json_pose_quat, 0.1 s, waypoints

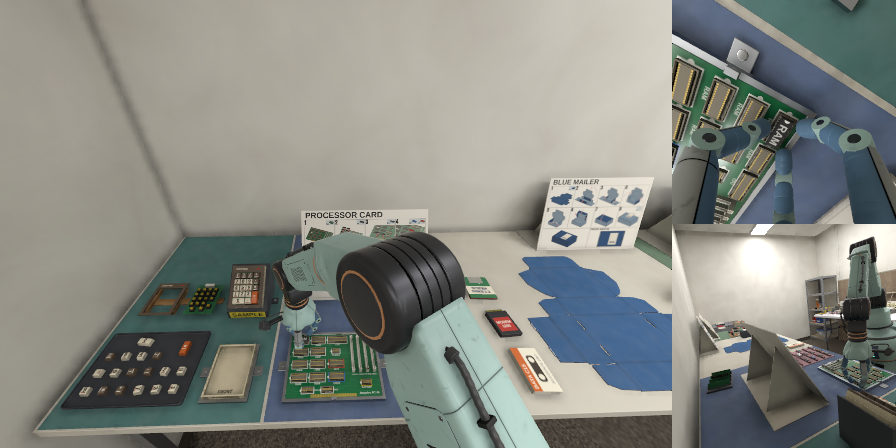R 473 290 29, 0 0 -100, 100 -1 0, 29, tips 0 -23 147, 19 11 147, -19 11 146. Base. Camera 63 207 690, 83 -3 -56, -4 -100 0
{"arm": {"position": [0.473, 0.290, 0.029], "rotation": [0.001, -0.710, -0.704, 0.002], "gripper": 0.029, "thumb": [0.000, -0.023, 0.147], "index": [0.019, 0.011, 0.147], "middle": [-0.019, 0.011, 0.146]}, "base": [0.000, 0.000, 0.000]}

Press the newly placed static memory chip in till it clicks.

{"arm": {"rotation": [0.006, -0.707, -0.707, 0.000], "gripper": 0.034, "thumb": [0.000, -0.025, 0.147], "index": [0.021, 0.013, 0.147], "middle": [-0.021, 0.012, 0.147]}}
